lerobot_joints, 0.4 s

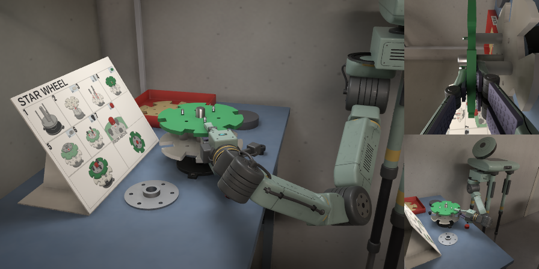R joints -86 52 35 81 -130 -101 -33, 609 319 997, 50 -86 1, 1 -1 -100, 10. Torso joints 609. Base. Camera 356 1204 1380, 27 -88 -39, -96 -29 -1
{"j1.pos": -86.0, "j2.pos": 51.5, "j3.pos": 35.1, "j4.pos": 81.3, "j5.pos": -130.3, "j6.pos": -100.9, "j7.pos": -33.3, "grip.pos": 8, "t1.pos": 609.0, "forward.pos": 0.0, "left.pos": 0.0, "turn_left.pos": 0.0}

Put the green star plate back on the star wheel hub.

{"j1.pos": -86.0, "j2.pos": 51.4, "j3.pos": 35.1, "j4.pos": 81.3, "j5.pos": -130.2, "j6.pos": -101.0, "j7.pos": -33.3, "grip.pos": 20, "t1.pos": 609.0, "forward.pos": 0.1, "left.pos": 0.0, "turn_left.pos": 0.0}
